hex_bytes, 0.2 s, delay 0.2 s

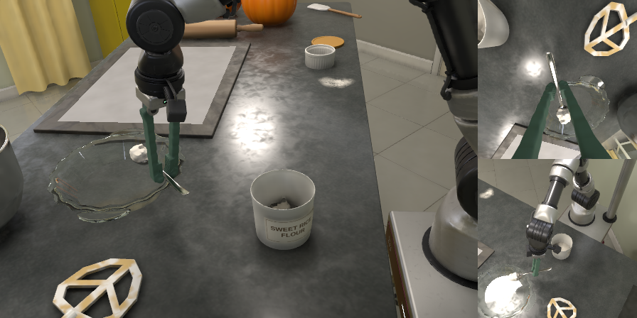R -154 413 576, -14 99 6, -80 -8 -60, 7. Camera 520, -4 57 82, 100 7 0

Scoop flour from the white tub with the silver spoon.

7728388157AE8737F6FFC
